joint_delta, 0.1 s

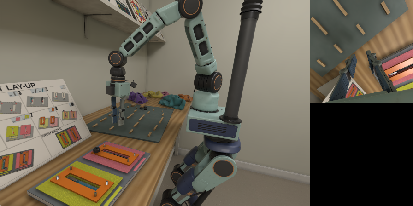R joints -59 29 -35 111 23 46 121, 415 234 91, 0 0 -100, -94 33 0, 33. Torso joints 335. Base. Camera 47 845 359, 29 -93 -24, -95 -31 6

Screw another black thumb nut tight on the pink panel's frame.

R563474510536475482369500
